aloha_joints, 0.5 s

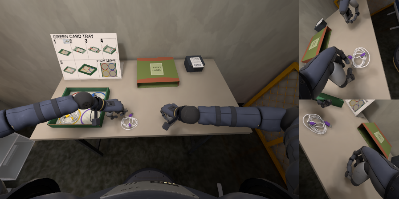R joints 59 45 -98 117 22 -52 62, 437 -92 839, 0 0 -100, 85 52 0, 0, tips 18 39 106, 20 51 107, 7 44 68, -10 41 60, -22 40 55. L joints 53 58 -83 110 73 -38 -16, 442 168 856, -1 1 -100, -43 90 1, 4, tips 18 -33 107, 18 -61 108, 7 -43 74, -10 -40 66, -21 -39 60. Torso joints 759. Base. Head 0 54. Camera 123 0 1461, 58 0 -81, 0 -100 0
[0.929, 1.019, -1.454, 1.915, 1.276, -0.662, -0.280, 0.05, 0.018, -0.033, 0.107, 0.018, -0.061, 0.108, 0.007, -0.043, 0.074, -0.010, -0.040, 0.066, -0.021, -0.039, 0.060, 1.022, 0.788, -1.714, 2.037, 0.380, -0.909, 1.087, 0.00, 0.018, 0.039, 0.106, 0.020, 0.051, 0.107, 0.007, 0.044, 0.068, -0.010, 0.041, 0.060, -0.022, 0.040, 0.055, 0.759, 0.000, 0.000, 0.000, 0.000, 0.948]

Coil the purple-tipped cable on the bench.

[0.754, 1.039, -1.321, 2.066, 0.675, -0.773, 0.530, 0.05, 0.017, -0.033, 0.106, 0.018, -0.060, 0.108, 0.007, -0.043, 0.074, -0.010, -0.040, 0.067, -0.021, -0.039, 0.059, 1.021, 0.787, -1.713, 2.036, 0.379, -0.909, 1.088, 0.00, 0.018, 0.041, 0.105, 0.020, 0.050, 0.107, 0.006, 0.044, 0.068, -0.010, 0.042, 0.060, -0.022, 0.040, 0.055, 0.759, 0.000, 0.000, 0.000, 0.001, 0.948]
